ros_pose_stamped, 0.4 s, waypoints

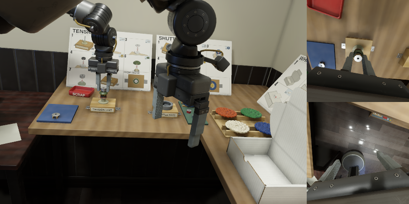R 566 -238 217, 0 0 -100, 0 -100 0, 110. L 639 285 93, 0 0 -100, 81 -59 0, 27. Camera 268 -554 462, 55 73 -41, 82 -56 10
right_pose: {position: {x: 0.5655, y: -0.2381, z: 0.2170}, orientation: {x: 1.000, y: 0.000, z: 0.000, w: 0.000}}
right_gripper: {position: 0.1100}
left_pose: {position: {x: 0.6387, y: 0.2852, z: 0.0929}, orientation: {x: -0.890, y: -0.455, z: 0.002, w: 0.001}}
left_gripper: {position: 0.0268}

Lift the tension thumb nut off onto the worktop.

right_pose: {position: {x: 0.5656, y: -0.2380, z: 0.2169}, orientation: {x: 1.000, y: 0.000, z: 0.000, w: 0.000}}
left_pose: {position: {x: 0.6386, y: 0.2852, z: 0.0928}, orientation: {x: -0.889, y: -0.457, z: -0.002, w: 0.000}}
left_gripper: {position: 0.0148}
